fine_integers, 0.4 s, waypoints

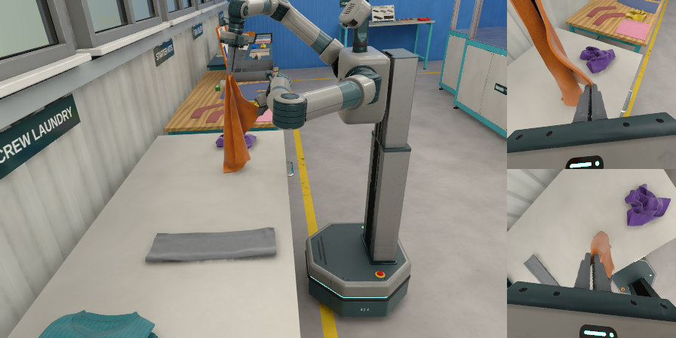R 623 4 1295, 21 7 -97, -69 -70 -20, 6. L 498 42 1109, 38 -64 -67, -82 -57 8, 3. Base. Camera 405 1630 1632, 8 -89 -46, -100 -6 -6
62344,425,129492,-27542,11441,-2568,599,49757,4180,110856,22586,-11198,9496,294,0,0,0

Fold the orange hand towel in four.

65480,1124,128793,-24725,15876,-2365,702,49188,4233,114340,25189,-9191,8525,0,1,5,2
